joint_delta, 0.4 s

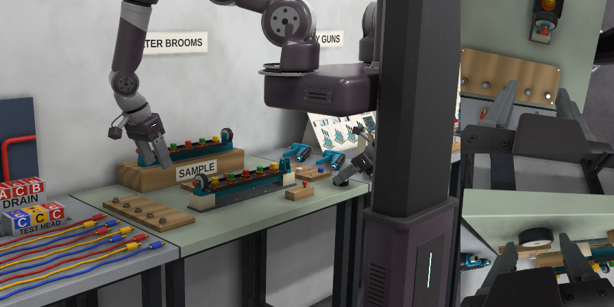R joints 75 67 61 73 -76 -50 151, 265 -313 825, 70 25 -67, -35 94 -1, 64. L joints 31 60 4 103 -145 -32 27, 385 308 959, -4 -38 -93, -100 -2 5, 60. Torso joints 880. Base. Camera -739 1107 1298, 71 -66 -23, -68 -73 0

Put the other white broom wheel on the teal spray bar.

R500506499496501501499460 L500500500500499500501500 B500500500
